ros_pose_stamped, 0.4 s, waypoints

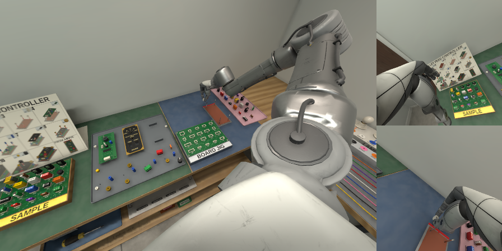R 600 -578 98, 4 0 -100, 98 -17 4, 1, tips 16 37 134, 17 61 136, 7 49 69, -11 45 62. L 579 344 418, 0 0 -100, -100 0 0, 104, tips 9 10 133, 25 -112 135, 6 -113 135, -11 -113 131. Base. Head -39 48. Camera 116 -51 637, 51 -42 -75, -63 -77 0
right_pose: {position: {x: 0.5998, y: -0.5778, z: 0.0980}, orientation: {x: 0.766, y: 0.643, z: 0.015, w: 0.014}}
right_gripper: {position: 0.0011}
right_thumb: {thumb_x: 0.0164, thumb_y: 0.0374, thumb_z: 0.1343}
right_index: {index_x: 0.0172, index_y: 0.0609, index_z: 0.1358}
right_middle: {middle_x: 0.0070, middle_y: 0.0486, middle_z: 0.0694}
right_ring: {ring_x: -0.0106, ring_y: 0.0453, ring_z: 0.0622}
left_pose: {position: {x: 0.5792, y: 0.3442, z: 0.4175}, orientation: {x: 0.707, y: -0.707, z: -0.001, w: 0.001}}
left_gripper: {position: 0.1037}
left_thumb: {thumb_x: 0.0088, thumb_y: 0.0099, thumb_z: 0.1331}
left_index: {index_x: 0.0249, index_y: -0.1125, index_z: 0.1348}
left_middle: {middle_x: 0.0065, middle_y: -0.1126, middle_z: 0.1353}
left_ring: {ring_x: -0.0114, ring_y: -0.1133, ring_z: 0.1313}
base: {forward: 0.0000, left: 0.0000, turn_left: 0.000}
head: {pan: -0.686, tilt: 0.844}

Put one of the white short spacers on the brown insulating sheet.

right_pose: {position: {x: 0.5916, y: -0.6093, z: 0.0861}, orientation: {x: 0.768, y: 0.640, z: 0.010, w: 0.014}}
right_gripper: {position: 0.0000}
right_thumb: {thumb_x: 0.0173, thumb_y: 0.0456, thumb_z: 0.1321}
right_index: {index_x: 0.0183, index_y: 0.0529, index_z: 0.1331}
right_middle: {middle_x: 0.0069, middle_y: 0.0480, middle_z: 0.0701}
right_ring: {ring_x: -0.0106, ring_y: 0.0454, ring_z: 0.0621}
left_pose: {position: {x: 0.5796, y: 0.3441, z: 0.4174}, orientation: {x: 0.707, y: -0.707, z: 0.000, w: 0.001}}
head: {pan: -0.684, tilt: 0.844}
